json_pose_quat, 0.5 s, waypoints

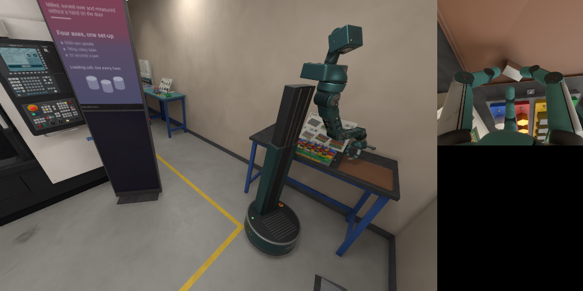R 161 553 70, 0 -1 -100, -30 -95 1, 42, tips 0 -29 152, 25 15 152, -26 15 153. Base. Camera 636 -998 775, -76 41 -50, 45 89 4
{"arm": {"position": [0.161, 0.553, 0.070], "rotation": [0.004, 0.988, -0.152, 0.000], "gripper": 0.042, "thumb": [0.000, -0.029, 0.152], "index": [0.025, 0.015, 0.152], "middle": [-0.026, 0.015, 0.153]}, "base": [0.000, 0.000, 0.000]}

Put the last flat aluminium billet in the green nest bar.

{"arm": {"position": [0.163, 0.555, 0.070], "rotation": [0.000, 0.989, -0.151, 0.001], "thumb": [0.000, -0.030, 0.152], "middle": [-0.025, 0.015, 0.153]}, "base": [0.000, 0.000, -0.001]}
